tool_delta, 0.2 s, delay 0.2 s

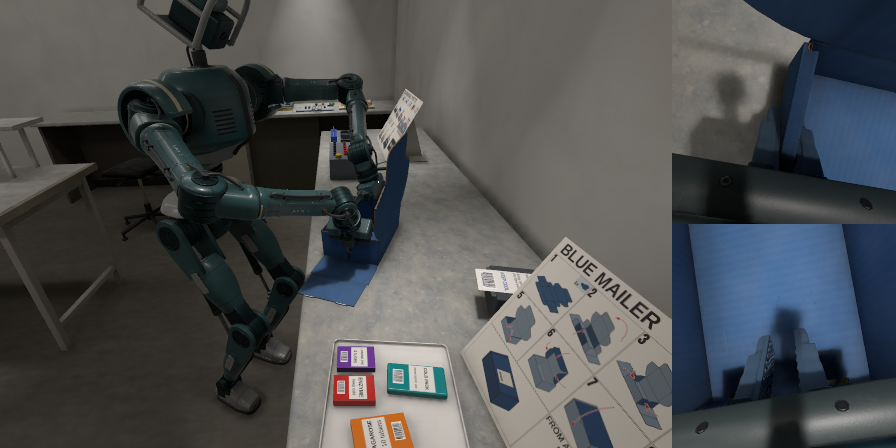R 38 531 845, 18 87 46, 94 -2 -34, 20. L 128 517 1013, 33 93 -13, -38 1 -92, 8. Base. Camera 551, -2 47 88, 100 4 0

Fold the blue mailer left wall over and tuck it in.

R495497511502502501500 L493493520503499501515 B500500500
